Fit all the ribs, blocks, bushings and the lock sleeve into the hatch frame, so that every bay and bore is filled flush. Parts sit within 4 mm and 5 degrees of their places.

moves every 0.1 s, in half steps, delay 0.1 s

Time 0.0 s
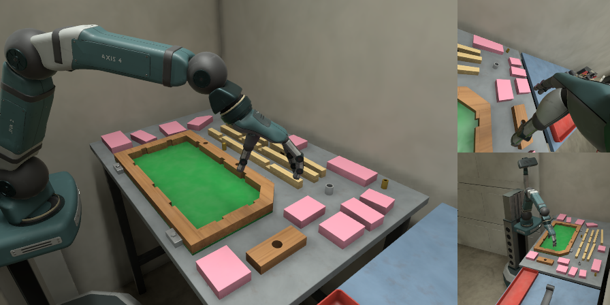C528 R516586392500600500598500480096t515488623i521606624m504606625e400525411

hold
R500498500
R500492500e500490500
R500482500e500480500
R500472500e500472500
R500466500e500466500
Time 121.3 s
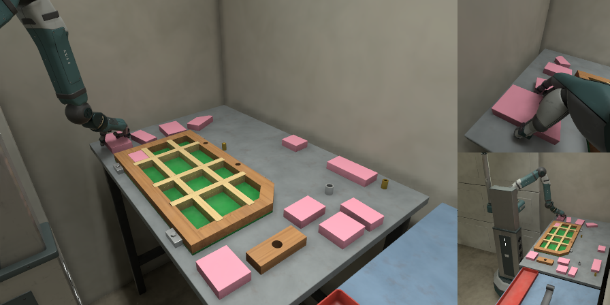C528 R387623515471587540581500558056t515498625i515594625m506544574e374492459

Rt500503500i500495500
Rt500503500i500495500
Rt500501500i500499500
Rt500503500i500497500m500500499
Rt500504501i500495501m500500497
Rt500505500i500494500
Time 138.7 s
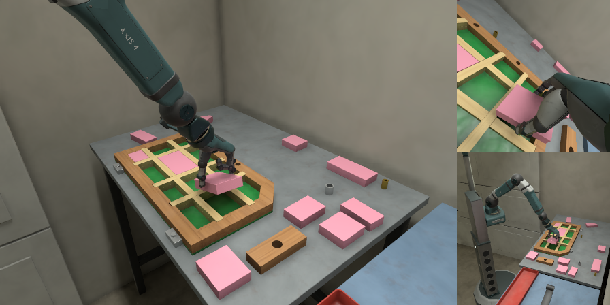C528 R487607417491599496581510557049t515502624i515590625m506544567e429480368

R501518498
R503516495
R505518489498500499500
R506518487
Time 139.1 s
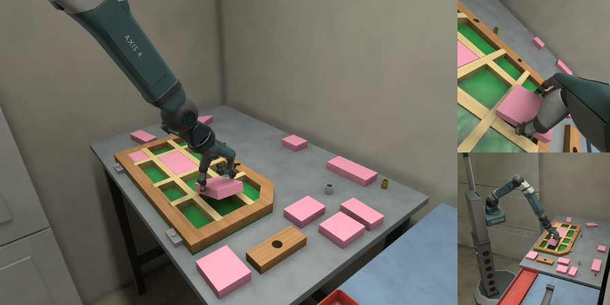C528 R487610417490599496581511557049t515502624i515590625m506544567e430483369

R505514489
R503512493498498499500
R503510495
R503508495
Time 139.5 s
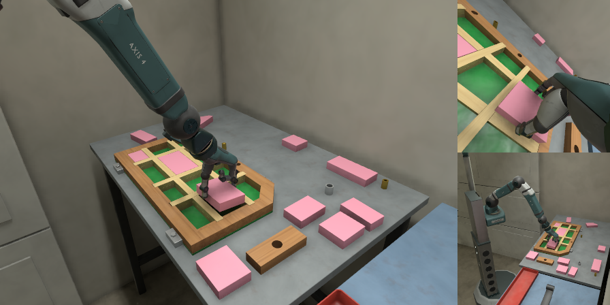C528 R488614415491599494581511558049t515502624i515590625m506544567e432485369

R504504495
R505502494
R505502494500500500500
R505504494
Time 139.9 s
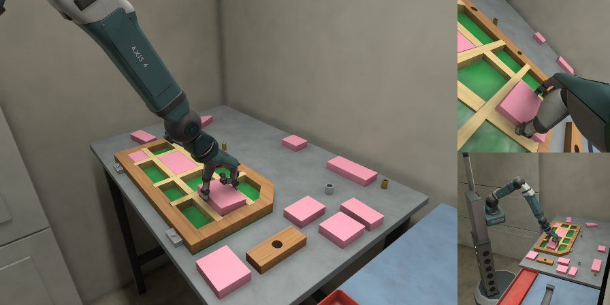C528 R489615414491599494581511558049t515502624i515590625m506544567e433486369

R506504501
R508504506501500498500
R505504504504500495500
R498506499506500492500
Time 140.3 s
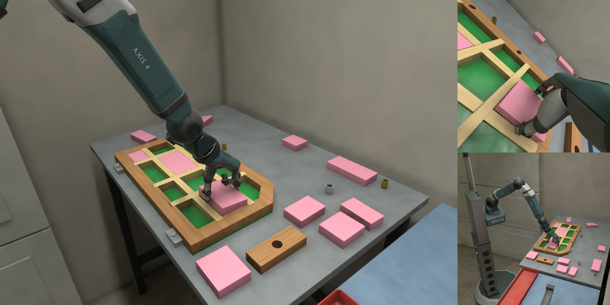C528 R490616414491599494581511558050t516502624i515590625m506544567e434487369

R496506498506500492500
R496506498505500494500
R496506498504500495500
R496504498503500495500
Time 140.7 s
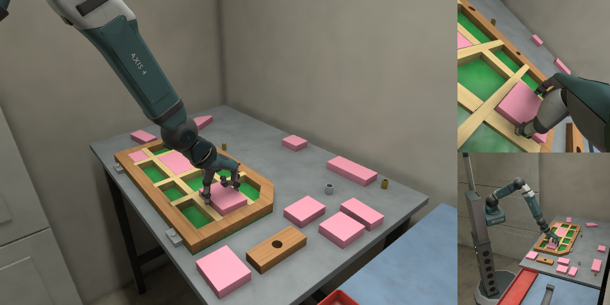C528 R489617414497600498582504558050t516501624i515589625m506544567e434487369

R496502498
hold
R500500500500500500500
hold
Rt499505500i500496500
Rt500502500i500499500
Rt500499500i500501500
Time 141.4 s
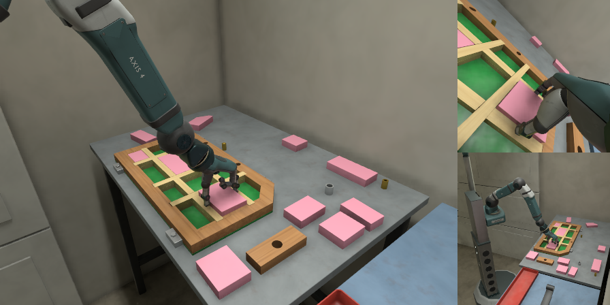C528 R489617414499600499581501558050t515502624i515590625m506544567e434487370

Rt500496500i500503500
Rt500495500i500504500
hold
Rt500499500i500503500m500500503
Rt500501500i500501500m500500505
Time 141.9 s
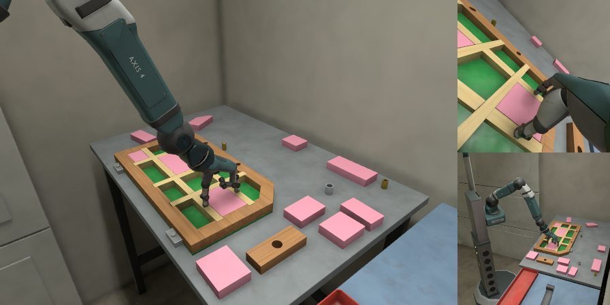C528 R489617414499600499581501558057t515497624i515594625m506544567e434487370

Rm500500506
R500498500t500501500
Rm500500503
R500498500
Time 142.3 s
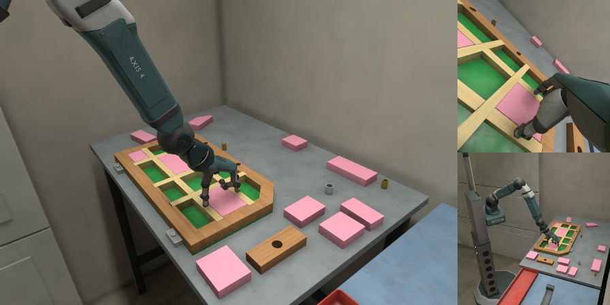C528 R489617414499600499581501558056t515498624i515595625m506543573e434487370

hold
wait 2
R503490495502504501500t500504501i500496501
R509478486504510500500t500507501i500493501m500500497
R522472468513522502500t500503500i500498500m499500500
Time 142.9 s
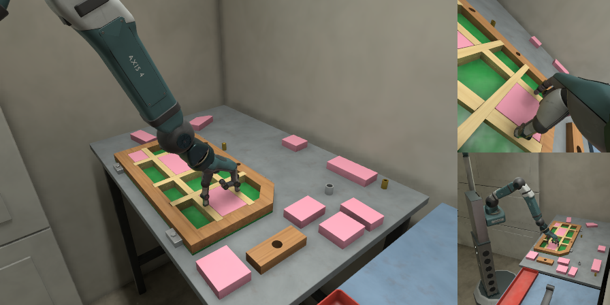C528 R489616413499600500582501557055t515499624i515594625m506543574e434486369

R537474447520538505500t500504500i500496500m500500498
R553484426526552506500t500500499i500501499m500500502
R562496412533560505500t500503500i500497500m500500501
R564502402537564502500t500499500i500501500
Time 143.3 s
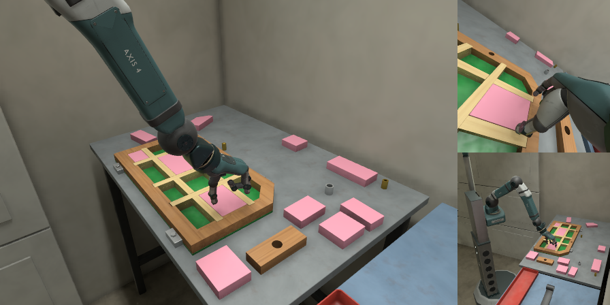C528 R497611403498599514594497533047t515504625i515589626m506543573e435483362

R565502400539564503500
R562506403538560500500
R559510409536554499500
R545520428529542499500
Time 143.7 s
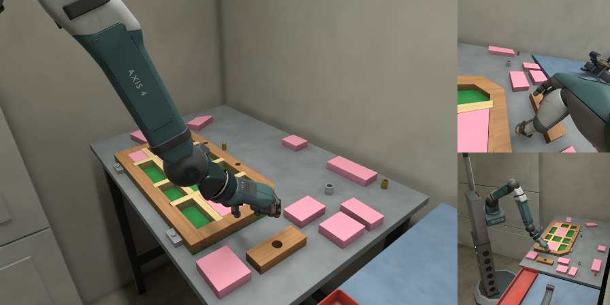C528 R511611384509591541599497485048t516503625i515590626m506543574e442486352

R530528450519528498500
R517522473510514498500
R508508488
hold
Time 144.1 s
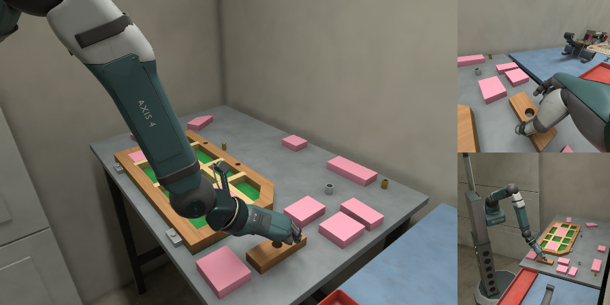C528 R518616374521583552593500462049t516503625i515590626m506543574e448492347

R499500497500500500500
hold
hold
R500506500
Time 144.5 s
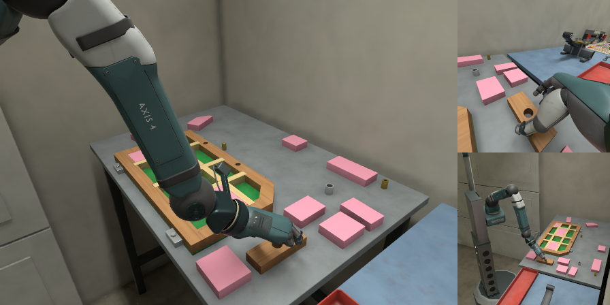C528 R519616373521583552592500462049t516503625i515590626m506543574e448492346

R500512500
R500522500
R498532499
R500530500
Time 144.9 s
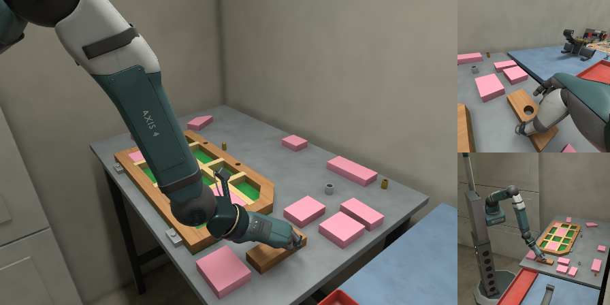C528 R518620373521583552593500462049t516503625i515590626m506543574e449494347

R500522500
hold
hold
R500500500t500504500i500496500
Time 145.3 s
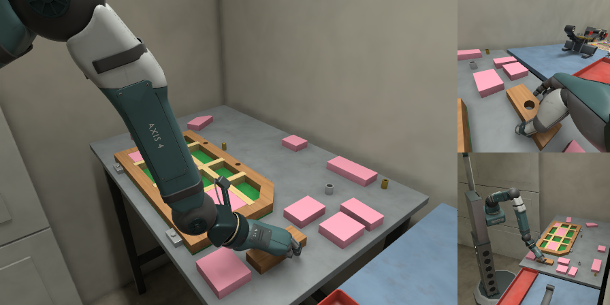C528 R518623373521583552593500462049t516503625i515590626m506543574e451498347

hold
Ri500496500
Rt499504500i500496500
Ri500496500
Rt500503500i500496500
Rt500503500i500496500
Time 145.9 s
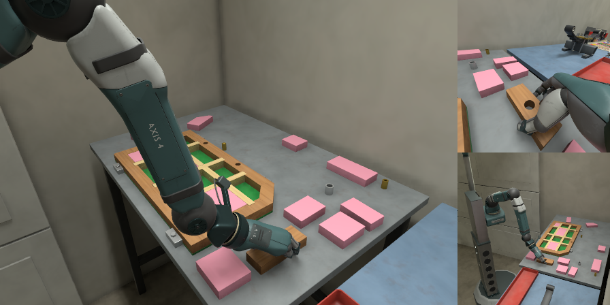C528 R518623373521583552593500462040t515509625i515584626m506543574e451499347

Rt500499500i500499500
Rt500503500i500496500m500500499
Rt500505500i500495500m500500497
Rt501507500i501493500
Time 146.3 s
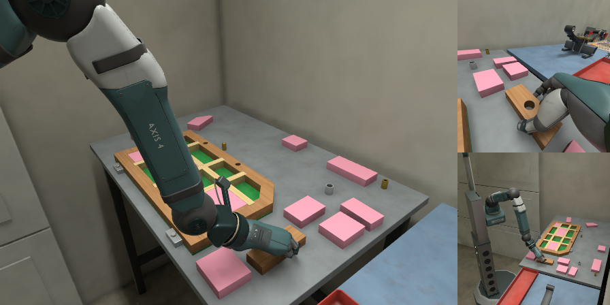C528 R518623373521583552593500462038t515510625i515581626m506543573e451499347

Ri501493499m500500497
Rt500507499i501493499m501500497
Rt499507499i500493499m501500497
Rt500507499m500500497
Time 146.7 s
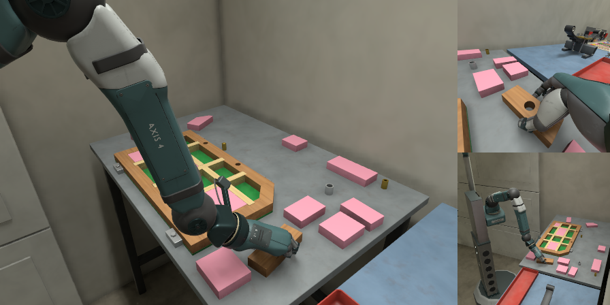C528 R518623373521583552593500462032t515513624i516577625m506544569e451499347

R500500500497498501500m500500497
R500498500491492500500m500500497
R501498503484486501500i501493500m500501498
R503498504479480501500
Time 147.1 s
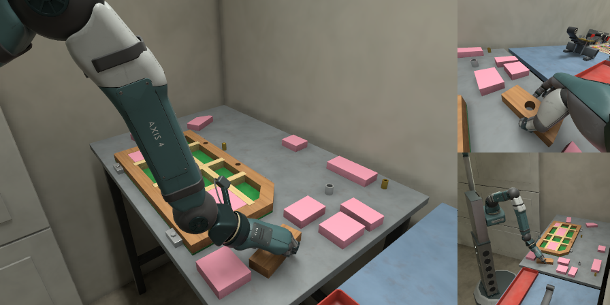C528 R518623373519585548594499466031t515514624i515577625m507544566e451498347

R503498504477478502500
R500498504477476502500
R500498504477476502500
R502498505477476502500
